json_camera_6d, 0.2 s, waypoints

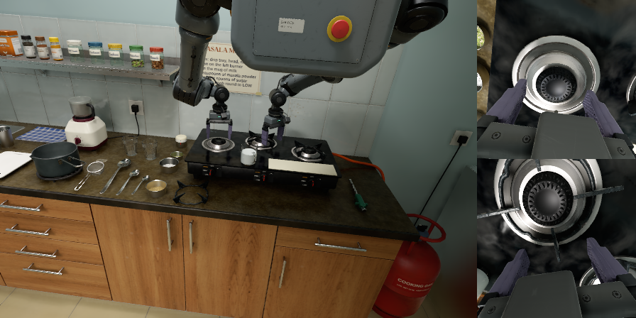R 163 -93 1343, -6 88 48, 77 -26 58, 94. L -95 -112 1343, -7 88 48, 100 2 9, 92. Base. Camera 693, 6 -88 -47
{"right": {"position": [0.163, -0.093, 1.343], "rotation": [-0.634, -0.402, 0.660, 0.771, -0.262, 0.581], "gripper": 0.094}, "left": {"position": [-0.095, -0.112, 1.343], "rotation": [-0.071, -0.480, 0.875, 0.995, 0.025, 0.095], "gripper": 0.092}, "base": [0.000, 0.000, 0.000]}

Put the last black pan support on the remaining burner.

{"right": {"position": [0.165, -0.112, 1.332], "rotation": [-0.634, -0.402, 0.661, 0.771, -0.260, 0.582], "gripper": 0.094}, "left": {"position": [-0.094, -0.130, 1.334], "rotation": [-0.072, -0.478, 0.876, 0.995, 0.026, 0.095], "gripper": 0.092}, "base": [0.000, 0.000, 0.000]}
